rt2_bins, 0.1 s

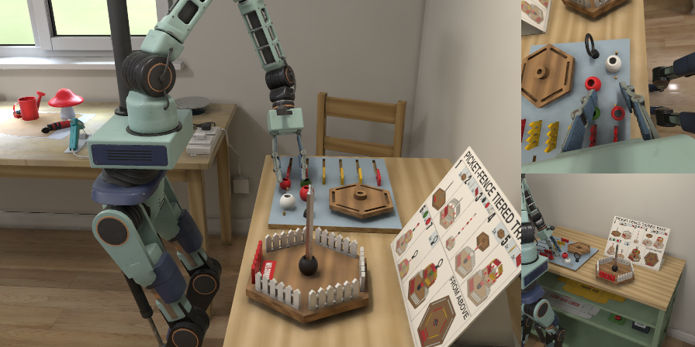R 398 37 81, 13 -51 -85, -97 -24 -1, 53. Base. Camera 446 -1336 701, -9 91 -41, 100 9 -2

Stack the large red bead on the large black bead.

0 132 129 130 128 128 128 158 128 128 128
